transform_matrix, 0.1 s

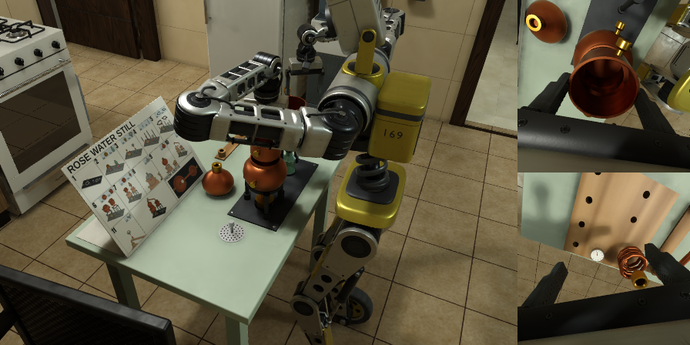R 300 -380 173, 0 0 -100, 85 52 0, 108. L 266 75 261, 0 0 -100, -99 -14 0, 87. Base. Camera -114 1033 945, 30 -72 -62, -92 -39 0
right matrix: -0.520 0.854 0.004 0.300 0.854 0.520 0.002 -0.380 -0.001 0.005 -1.000 0.173; gripper: 0.108
left matrix: 0.137 -0.991 0.000 0.266 -0.991 -0.137 -0.003 0.075 0.003 0.000 -1.000 0.261; gripper: 0.087
base: 0.000 0.000 0.000

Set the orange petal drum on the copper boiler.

right matrix: -0.520 0.854 0.005 0.300 0.854 0.520 0.002 -0.380 -0.001 0.005 -1.000 0.173
left matrix: 0.137 -0.991 0.001 0.266 -0.991 -0.137 -0.003 0.075 0.003 -0.001 -1.000 0.260; gripper: 0.077
